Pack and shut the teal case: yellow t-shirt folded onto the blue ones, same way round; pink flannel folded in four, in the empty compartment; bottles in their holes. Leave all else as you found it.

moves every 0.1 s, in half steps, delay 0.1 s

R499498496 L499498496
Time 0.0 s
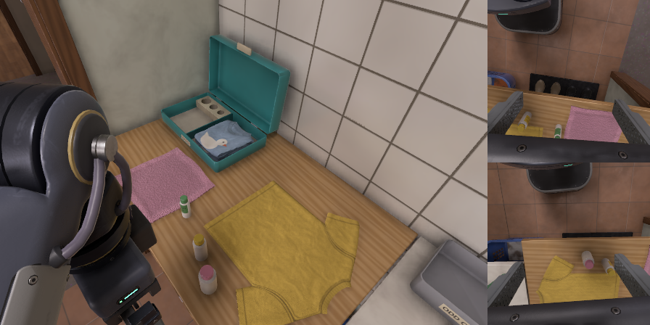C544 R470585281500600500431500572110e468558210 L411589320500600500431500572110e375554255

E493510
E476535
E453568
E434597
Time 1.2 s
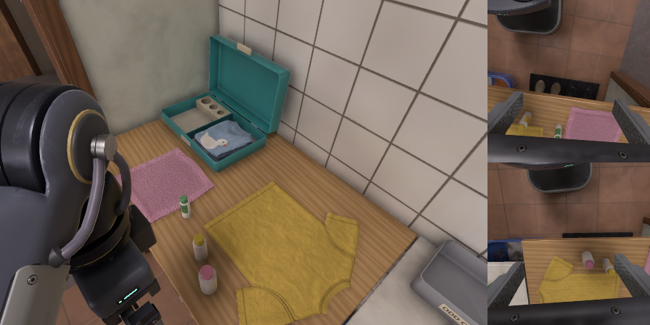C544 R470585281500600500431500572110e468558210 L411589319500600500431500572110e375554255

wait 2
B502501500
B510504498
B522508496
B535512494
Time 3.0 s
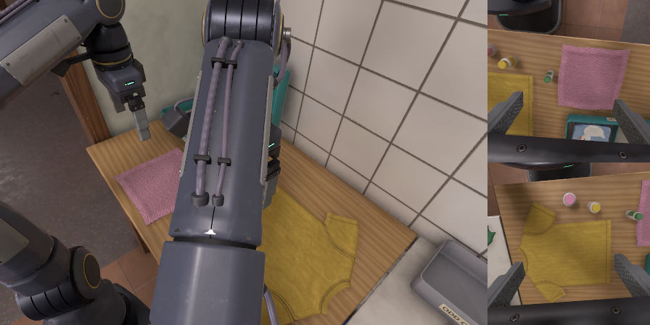C544 R500584325500600500435500576110e494558254 L444589367500600500435500576110e404554305

hold
hold
hold
hold
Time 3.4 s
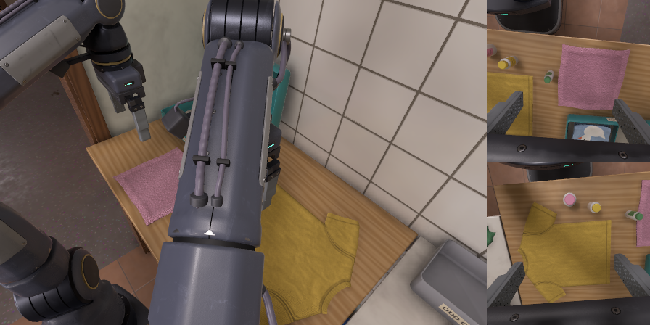C544 R501585326500600500435500576110e494558255 L444589368500600500435500576110e403554305

R514504502501498499460 L517502502500500500460
R531512510501496499460 L536508506501500499460
R543518516501494499460 L547514511501500499460
R546518516504492498460 L550514511
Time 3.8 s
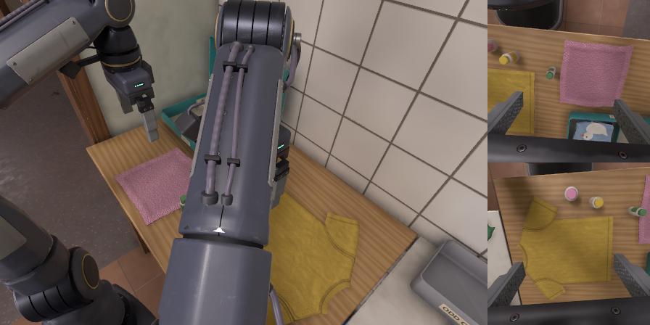C544 R506587328501600500433500575094e496559257 L451591369500600501435500576103e402554312

R541518514504494498460 L547514511501500499460
R536516512501494499465 L540510510501500499460e452552647
R536516512501494499500 L541512509500500497471e475556641
R544522517503494497500 L556520511500500497500e515544604
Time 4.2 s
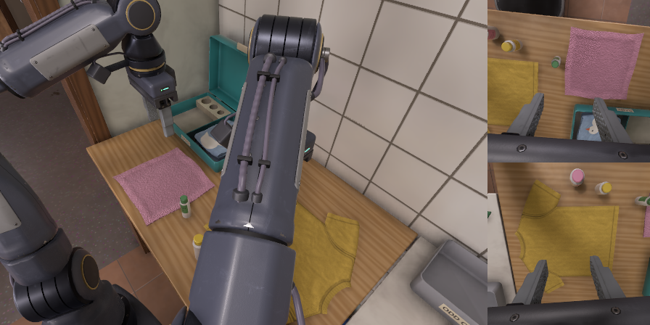C544 R515591332501600502430499571045e499561259 L461594372501600501435500576046e395563340

R557530518504492496500 L565526512503500497500e538534579
R562536522504490496500 L574530515e548526559
R563540524506488497500 L573534516e555522546
R563542524506488497500 L571536515503502497500e555524544
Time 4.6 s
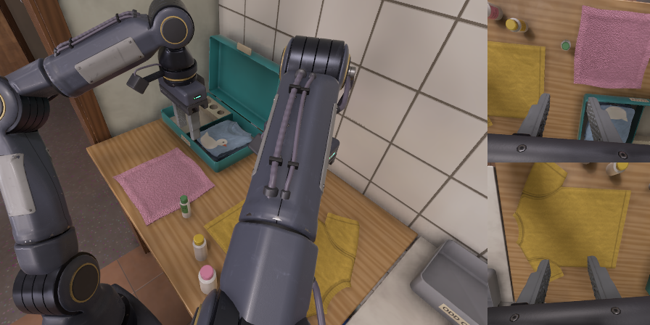C544 R528599337504600506425499566045e504564262 L476601376502600502435500576045e405569354

R562544525504490496500 L571540515e555528544
R562546525504490496500 L573544516503500497500e556530542
R562548525506488497500 L571546515503500497500
R559552525506488497500 L570548513503500497500
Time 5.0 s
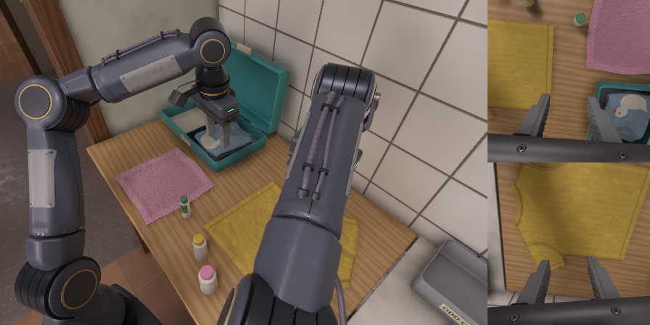C544 R542609343505599509419499559045e510568267 L492610380504600503436500576045e417576363

R556554525505488494500 L567550514503500497500
R552552524505488494500 L561550514503500497500
R550554523506488497500 L561550514
R547554523506488497500 L558550511503500497500e549536521
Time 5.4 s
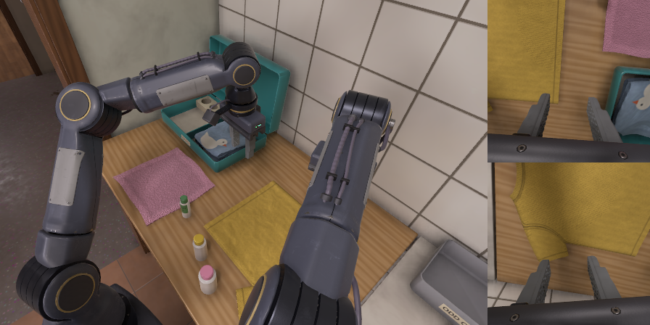C544 R554622349507599513414499551045e516574271 L506622384505600505436500576045e429582367

R545554523504490496500 L556552511
R540556521503490497500 L551554510501500496500
R537556519504490498500 L546554510
R535558519504492498500 L543556507
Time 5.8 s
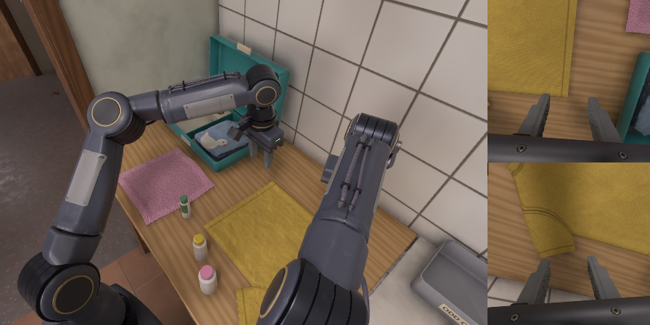C544 R564635354508598516410500544045e522581276 L518634387507600505435500576045e438589371

R530556517501492499500 L540556507
R527556515501492499500 L536556506501500499500
R523552513503492500500 L531554505e530534509
R520548511503494500500 L527550503e527536509
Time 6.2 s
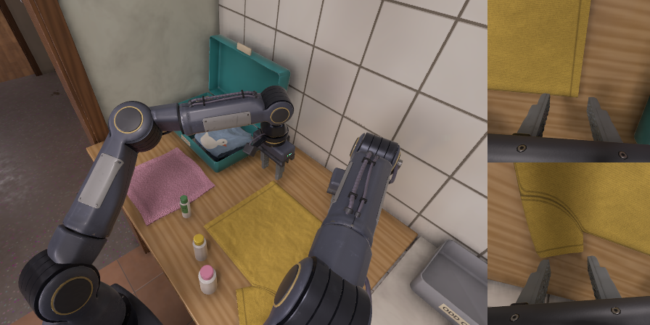C544 R570647358507598518408500538045e526588280 L526647389507600506436500576045e445596372

R519546512501494499500 L524548503501500499500
R516540509501494499500 L520542502
R511534505501496499500 L517534502
R506520503 L510520501
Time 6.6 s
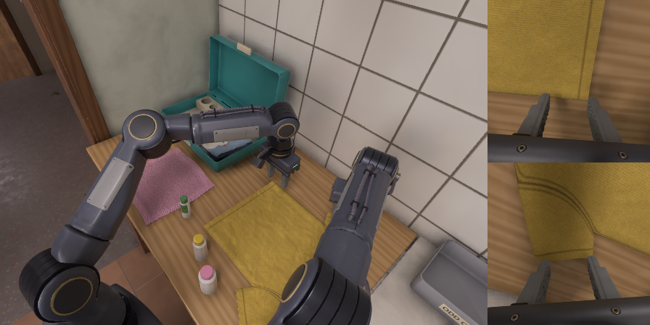C544 R574656361507598519406500535045e529594282 L531657390508600506435500576045e449601373

R501506499
hold
hold
hold
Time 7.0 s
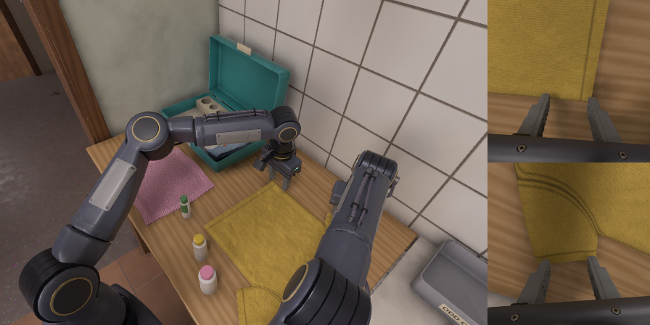C544 R574657361507598519406500535045e529595282 L532658390508600506436500576045e450602373

hold
L498498496
R497496494 L498496496
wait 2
R499500499
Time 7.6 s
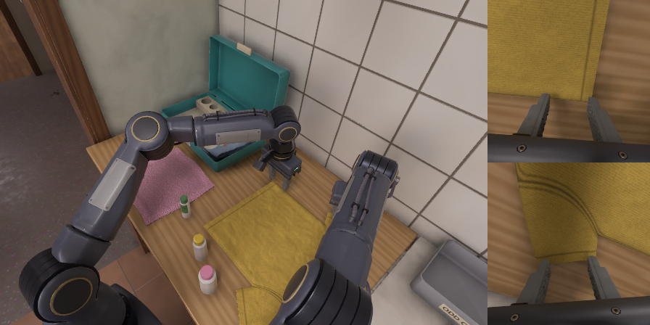C544 R574657361507598519406500535045e529594282 L531657390508600506436500576045e450602373

hold
R499502499 L499502499
R499508499 L499506499
R500514500 L500512497
R503516500499500501500 L501518499499500501500
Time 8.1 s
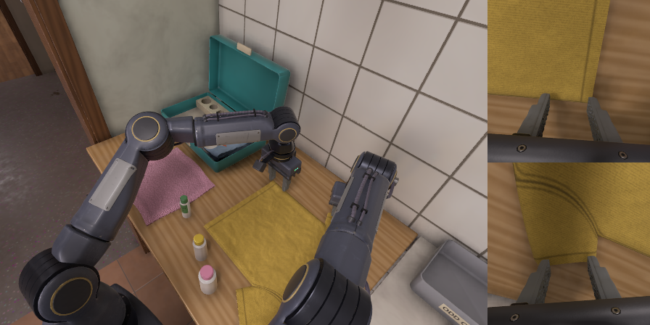C544 R574659361507598519406500535045e529595282 L532659390508599506436500576045e450602374

R503518500 L500520500
R500520500497500500500 L501518499499500501500
R497518500497498500500 L501516499500500503500
R500514500 L501516499499500501500
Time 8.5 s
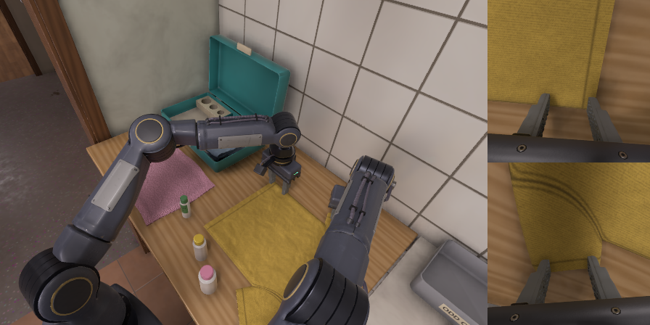C544 R575664361506598517406500534045e530598284 L532664390506600505436500576045e451604374

R501510499499500501500 L500510500499500501500
R500504500 L499504499
R499500499
hold
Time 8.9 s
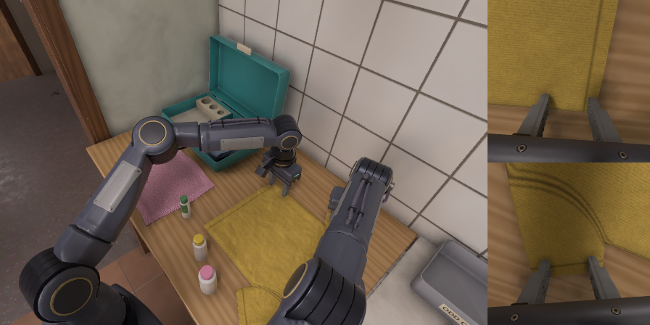C544 R575665362506598516406500534045e530600285 L532665390505600505435500576045e452605374

L499498499
L499500499
R499500499 L499502499
R499502499 L499504499
R499504499 L499504499
R500504497 L499506499
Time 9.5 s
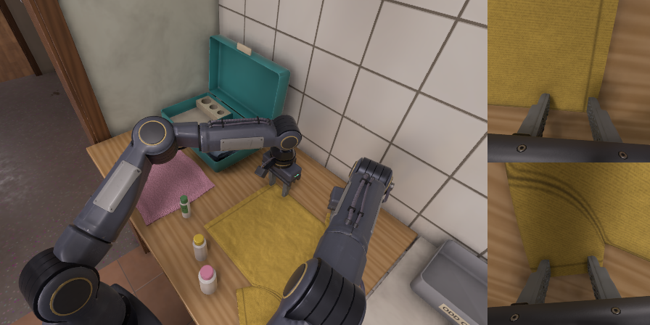C544 R575665362506598517406500534045e530600285 L532665390505600505435500576045e452605374

hold
hold
R499504499500500500497 L499506499500500500497
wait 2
R499504499500500500497 L499506499500500500508
L499506499500500500497
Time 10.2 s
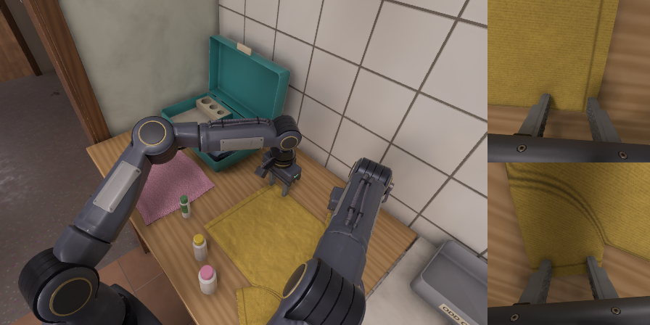C544 R575665362506598517406500534039e530600285 L532665390506600505435500576043e452605374

R497504497500500500497
hold
R499504499500500500497 L499506499500500500508
L499506499500500500497
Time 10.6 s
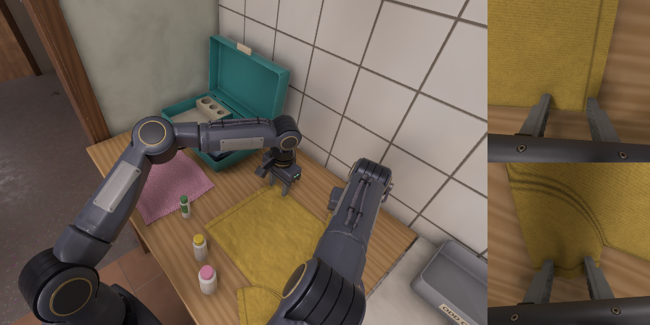C544 R575665362506598517406500534034e530600285 L532665390506600505435500576040e452605374

R499504499500500500497
hold
R498504496499500501497 L500506497500502500497
hold
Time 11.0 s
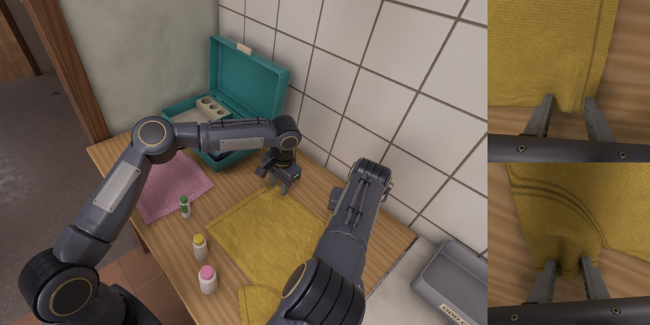C544 R575665362507598516406501534028e530600286 L532665390506600505436500576034e452605374

R499504499500500500497 L499506499500500500497
hold
R499504499500500500497 L499506499500500500497
hold
